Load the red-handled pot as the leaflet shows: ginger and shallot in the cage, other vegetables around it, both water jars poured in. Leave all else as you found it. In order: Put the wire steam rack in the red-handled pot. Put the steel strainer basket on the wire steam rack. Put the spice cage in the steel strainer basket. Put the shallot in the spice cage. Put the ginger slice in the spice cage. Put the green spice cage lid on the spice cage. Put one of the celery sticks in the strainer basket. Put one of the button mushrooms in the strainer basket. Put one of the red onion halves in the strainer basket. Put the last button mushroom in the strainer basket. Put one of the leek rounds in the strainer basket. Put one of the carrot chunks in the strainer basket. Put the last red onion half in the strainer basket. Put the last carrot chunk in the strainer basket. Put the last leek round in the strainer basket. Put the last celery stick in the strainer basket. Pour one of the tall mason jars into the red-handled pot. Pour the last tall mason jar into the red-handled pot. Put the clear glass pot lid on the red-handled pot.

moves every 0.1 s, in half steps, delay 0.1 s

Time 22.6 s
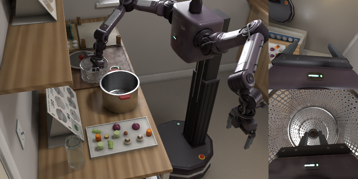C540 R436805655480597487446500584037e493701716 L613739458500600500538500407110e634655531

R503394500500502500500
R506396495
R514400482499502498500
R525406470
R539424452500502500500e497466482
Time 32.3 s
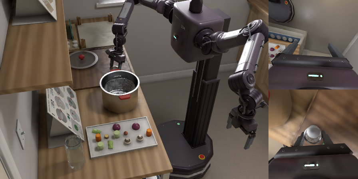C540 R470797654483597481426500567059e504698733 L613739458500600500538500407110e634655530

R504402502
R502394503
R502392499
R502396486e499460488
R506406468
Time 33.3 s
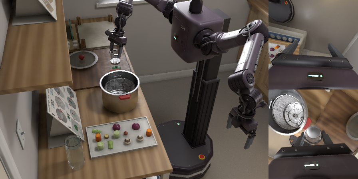C540 R474757633483597481426500567059e498677715 L613739458500600500538500407110e634655531

R522508397
R523510399
R522514402
R519530414e489506404
R515550429
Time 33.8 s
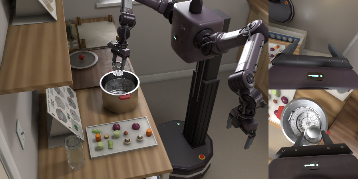C540 R480761604483597481426500567059e491677687 L613739458500600500538500407110e634655531

R510568456
R505578479
R502584499e487554479
R501582504e489554485
R501566504
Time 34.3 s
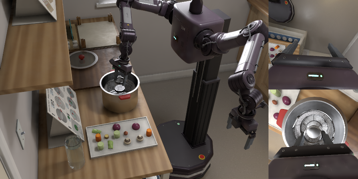C540 R482781595483597481426500567059e489689677 L613739458500600500538500407110e634655531

R502546503
R502522503
hold
hold
R501498504
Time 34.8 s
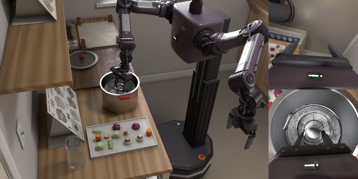C540 R482790595483597481426500567059e488692676 L613739458500600500538500407110e634655531

hold
R500504503
R500508503
R502508503
R502508503
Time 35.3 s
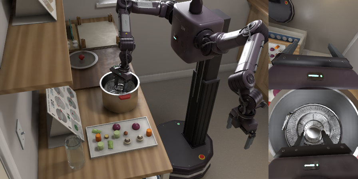C540 R482791595483597481426500567059e488693676 L613739458500600500538500407110e634655531

R502510503
R501510502
R501508502
R501508502
R501510502
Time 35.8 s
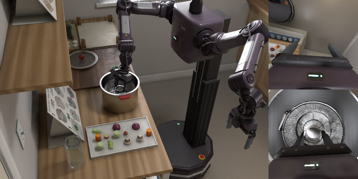C540 R482794595483597481426500567059e488695676 L613739458500600500538500407110e634655531

R501510502
R501512502
R500518503
R500522503
R500526503
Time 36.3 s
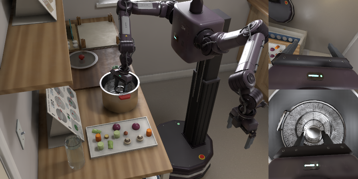C540 R482795595483597481426500567059e488695675 L613739458500600500538500407110e634655531

R501530502
R498500501
hold
hold
R506500505
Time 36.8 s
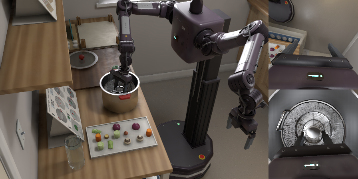C540 R481795595482596480426500567059e488695676 L612739457500600500538500407110e634656531

hold
hold
R504490505
R504482505
R501482502
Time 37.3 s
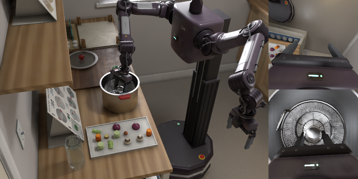C540 R482794595483597481426500567058e488695676 L613739458500600500538500407110e634655531

hold
hold
hold
R501500504
R499506506500500500515
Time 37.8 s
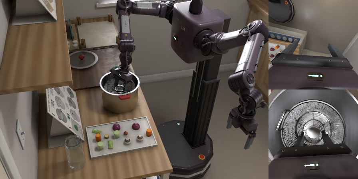C540 R482793595483597481426500567058e488694676 L613739458500600500538500407110e634655531

R499506506
R500504503
hold
R502498503
hold
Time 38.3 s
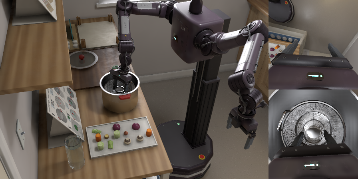C540 R482795595483597481426500567073e488695676 L613739458500600500538500407110e634655531

hold
hold
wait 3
L502504506500502500500
L500516510501506502500
L496534515505512504500e511522487
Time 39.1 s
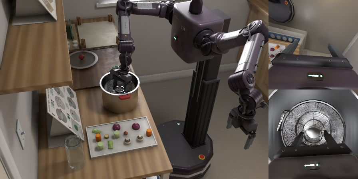C540 R481795596483597481426500567073e488695676 L613740458500600501537501407110e635656531

L491554521506520505500e519534481
L482570530508528507500e523544478
L468582538507536510500e525552477
L453590547509544513500e523562473
L432594557508552514500e518572470
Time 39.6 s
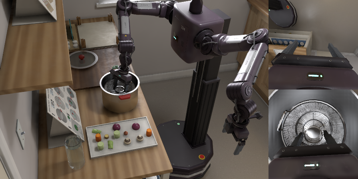C540 R482795595483597481426500567073e488695676 L607758465494599508511509401110e642668526

L411594568506560518500e511578467
L389586576503566520500e502582466
L374572582499572523500e488584464
L362556589496576525500e480582465
L352536593490578527500e465576466
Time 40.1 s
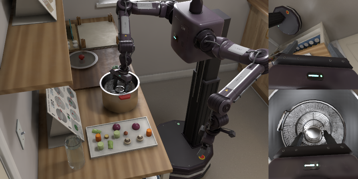C540 R482795596483597481426500567073e488695676 L578782485484597519450508414110e642690517

L350516597486578528500e455566466
L356500598481576529500e445556468
L366486595478572528500
L381474592477568527500
L398466584476562525500e441526481
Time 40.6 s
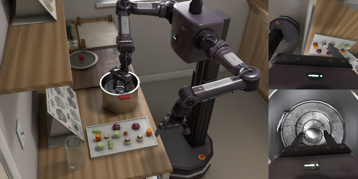C540 R481795596483597481426500567073e488695676 L538784510473595518407479470110e628704510

Re502498493 L415464574478554524500e445514486
L432466562480544520500e451506487
L451470551483534515500
L466476538488524511500
L482486523493514508500
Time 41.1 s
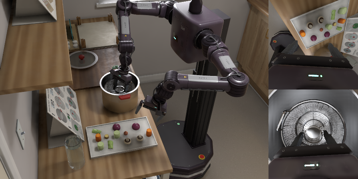C540 R481795596483597481426500567073e488695676 L519775527464592514409462517110e617706507

hold
hold
L501498502500500500500
hold
R502496503 L498500504500500500460
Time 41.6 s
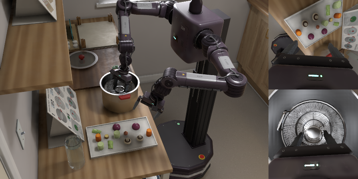C540 R482795596483597481426500567073e488695676 L517774528462592514411460522110e616706507

R502478503 L490510503496502495460
R501452504 L478524501495506489460
R498424504 L461540501493510483460
R499408508500502500500 L450554499489514478460
R499408526500504500500 L443562500486516473462e364516517
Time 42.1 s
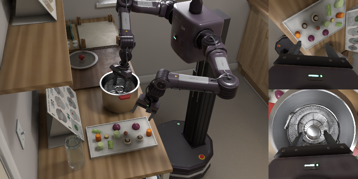C540 R482782596483597481426500567073e489687679 L510781528472595512409470529071e598710507

R497420550500504500467 L440564499486516473500e361502530
R494448576 L443558500487516475500e365490542
R492478598500502500500 L450552499486514478500e376482551
R492500608 L462538498488510484500e402480549
R490514609500502500500 L474522499493506490500e429488539
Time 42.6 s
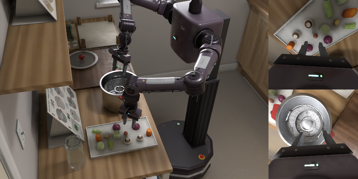C540 R479768614482596481428500569055e492682702 L495798527497600503410496544039e566708517

R491518606 L489510498496504495500e462494526
R491518606500502500500
R491516606 L504498499498500501500
R491518606503504500500 L503500500
R491518606
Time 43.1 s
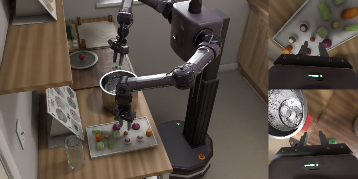C540 R476773643482596481429500570040e503689730 L492800527500600500411500546039e562707520

R489518604500502500500
R489520607500502500500
R491524603500502500500
R492538588500502500500
R494554569
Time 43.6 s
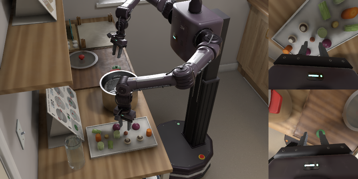C540 R473779672481596481430501572040e523700749 L492800527500600500411500546039e562707520

R496568545501504502500
R498574524
R500564510
R502548503
R504524499
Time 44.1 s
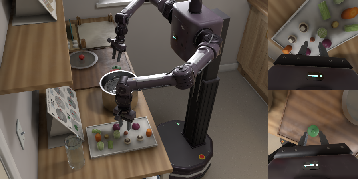C540 R471798681481596482432500573040e524703750 L492800527500600500411500546039e561707520

R504506499
hold
hold
hold
hold
R502498496 L504498499
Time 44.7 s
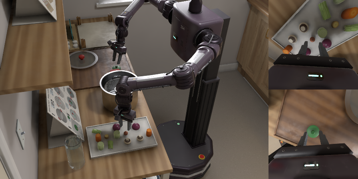C540 R471800681480596482432500573040e524703750 L492800527500600500411500546039e561707520

R502496496
L504498499
hold
hold
L504514499
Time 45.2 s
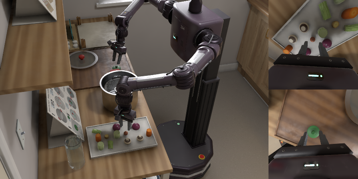C540 R471800680480596482432500573040e524703750 L492800527500600500411500546039e562707520

L504530499
L506538501
L504538499
L504534499
L504526499500500500461
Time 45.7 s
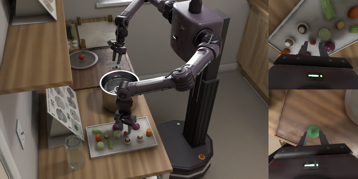C540 R471800680480596482432500573040e524703750 L493810527500600500411500546039e561711521

L504516499
L503508500
L503504500
hold
hold
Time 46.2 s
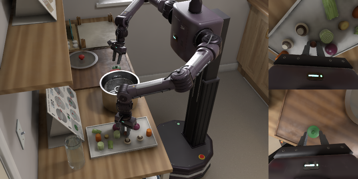C540 R471800680480596482432500573040e524703750 L493812527500600500411500547020e560713522

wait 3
L503476500500502503500
L503448500498504507500
L502420499494506509500
L504404499494506509500
L502396503495508511500
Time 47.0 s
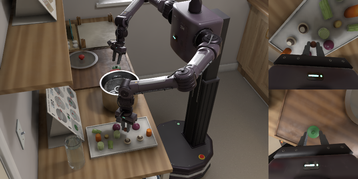C540 R471800680480596482432500573040e524703750 L493800527495600497413497550020e567705517

L500394510495512511500e525442487
L498404531494518509500e504428502
L493418555496522505500e489424515
L489444580497528500500e468430531
L488470598498532497500e453446541
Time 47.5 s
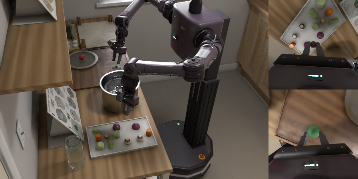C540 R471799680480596482432500573040e524703750 L491775536486599494423493563020e568687518

L486486607501532494500e444470546
L486494607502530493500
L487498604501530494500
R503498498 L488498605501532494500
L486498607501532494500e443492564
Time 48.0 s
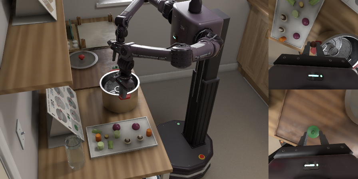C540 R471800680480596482432500573040e524703750 L487772565491600497445497583020e553683531

L488498605501532494500e447478576
L489506600502532493500e449484579
L490518591502530493500
L492540570501524494500
L496558545499518496500
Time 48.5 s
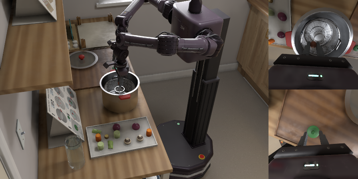C540 R471800681480596482432500573040e524703750 L483775592497600500471499596020e540682550

L498558521499512496500
L501544504500506497500
L504522499
hold
hold
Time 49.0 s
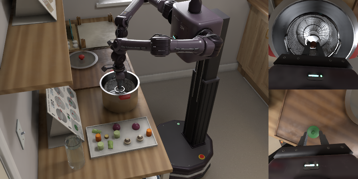C540 R471800680480596482432500573040e524703750 L482787596500600500479500598020e536687554

hold
hold
hold
L500512497
L500524497
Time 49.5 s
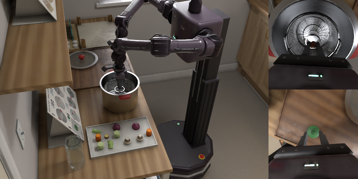C540 R471800680480596482432500573040e524703750 L482787596500600500478500598020e536688554

L502528496
L503524498500500500510
L504516499500500500505
L503508500
L502502499
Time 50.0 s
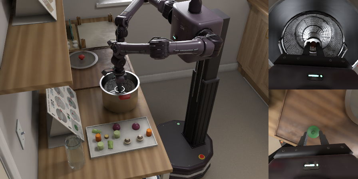C540 R471800680480596482432500573040e524703750 L482793596501600500478500598025e535691555

hold
hold
hold
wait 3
L504498499
hold
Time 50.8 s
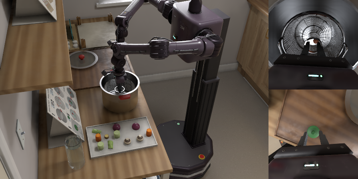C540 R471800680480596482432500573040e524703750 L482793596501600500478500598025e535691555

hold
L503472498501504502500
L502444496501506504500
L500420490501510504500
L499408478501514504515
L493418450500516507500
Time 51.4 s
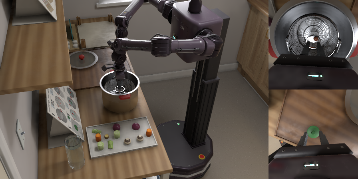C540 R471800680480596482432500573040e524703750 L481780595498600500485499599025e539682551

L489444424500516507500e532460466
L484474403501516504500
L482494394501514504500
L483506391499512506500
L481508393500512507500
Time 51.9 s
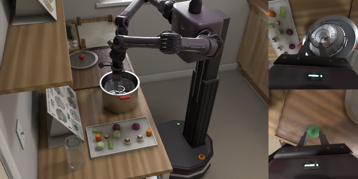C540 R471800680480596482432500573040e524703750 L477771571492600502499498600040e548677540

L483508391500514507500
L483508391499514506500
L483510391499512506500e506526478
L481512393499512506500e503540478
L483520396499514506500e497544485
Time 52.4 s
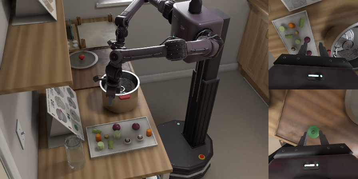C540 R471799680480596482432500573040e524703750 L471773542487599503512499599040e552682532

L485530405500514507500e492542493
L489548427500514507500e491552494
L495566449499514506500e487554499
L497578472499512506500
L499580491499510506500
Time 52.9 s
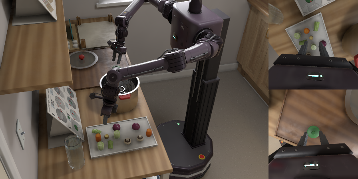C540 R471799680480596482432500573040e524703750 L467787521483598505525499597040e551695530

L502568499501508504500
L504548502501506504500
L504524502
hold
hold
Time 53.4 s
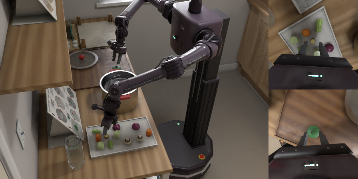C540 R471800680480596482432500573040e524703750 L467800521480598506530500595040e550701530

hold
hold
L504514499
L504528499
L504538499e488540514
L503538500e489540515
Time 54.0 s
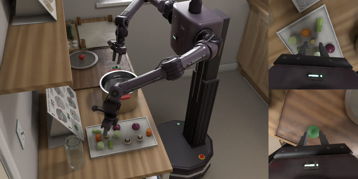C540 R471800680480596482432500573040e524703750 L467804521480598506530500595040e549705531

L504534499
L504526499500500500460
L504516499
L506508501
L504502499
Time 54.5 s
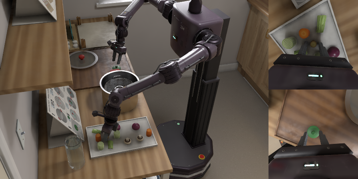C540 R471800680480596482432500573040e524703750 L467812521480598506530500595040e548710533

hold
hold
hold
hold
hold
L503474500499504498500
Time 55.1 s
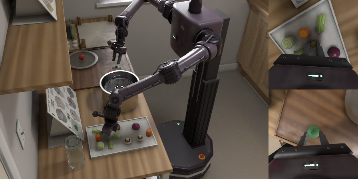C540 R471800680480596482432500573040e524703750 L467813521480598506530500595021e548710533

L504446499499508498500
L506418501498512497500
L509402509498516497500
L509394523496518495500
L513400542498520494500
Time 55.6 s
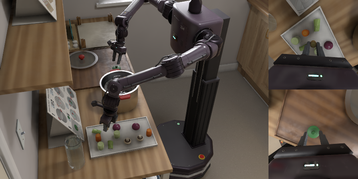C540 R471800680480596482432500573040e524703750 L468791523483598506542502591021e550696530

L516414563497522492500
L519432580495522494500
L522452595496520495500
L524468604496518495500
L523478607496516495500
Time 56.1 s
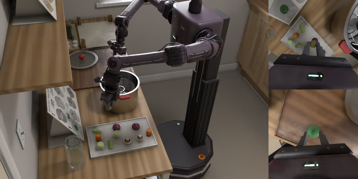C540 R471800680480596482432500573040e524703750 L472774546490599505559502581021e551683532

L523482607499516496500
L523484607499518496500
L524484604496518495500
L525486606496518495500
L525494606499518496500
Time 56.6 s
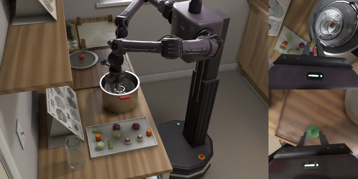C540 R471800680480596482432500573040e524703750 L478770575495600503571502570021e546679541

L522508598499518496500
L520526585496518495500
L515550561496518495500
L511566539498518497500
L507562517499514498500
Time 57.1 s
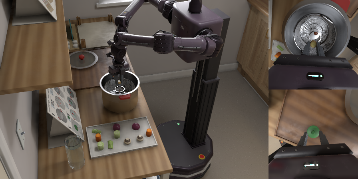C540 R471800681480596482432500573040e524703750 L482780596499600501582500557021e538683553

L507546502499508498500
L503524498
hold
hold
hold
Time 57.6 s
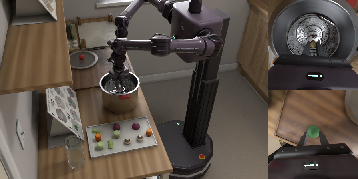C540 R471800680480596482432500573040e524703750 L482786596500600500584500554021e536687554

L503510498
L503524498
L503528498
L504522499500500500510
L504514499500500500506
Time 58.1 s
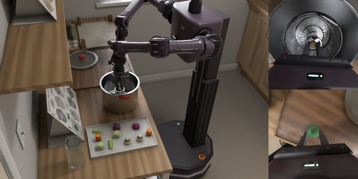C540 R471800680480596482432500573040e524703750 L482792596501600500584499554021e536690555

L504510499
hold
L502500499
hold
hold
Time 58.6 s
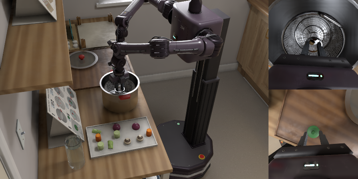C540 R471800680480596482432500573040e524703750 L482793596501600500584499554027e535691555

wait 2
R504518499 L504472499501498502500
R506538501 L503444498501496502500
R506542501 L502420489500490503500
R503534500500500500460 L501408477501484502540e521448485
R504522499 L496418451502478503500
